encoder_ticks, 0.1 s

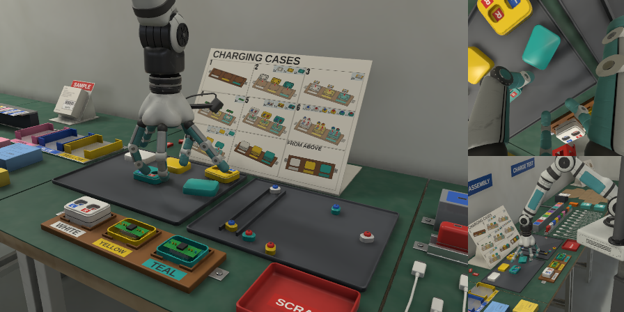R joints -32 47 105 1 29 -164, 491 276 71, -1 0 -100, -96 -27 1, 69, tips 0 -43 147, 113 -37 129, 25 35 147, -25 34 147, -113 -37 129. Torso joints 781. Base. Camera 136 -395 370, 58 74 -35, 79 -61 2
1680,2583,3237,2057,2377,180,69,0,-43,147,113,-37,129,25,35,147,-25,34,147,-113,-37,129,781,0,0,2048

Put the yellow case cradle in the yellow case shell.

1706,2629,3136,2051,2428,177,69,0,-43,147,113,-37,130,24,34,147,-25,34,147,-113,-37,129,781,0,0,2048
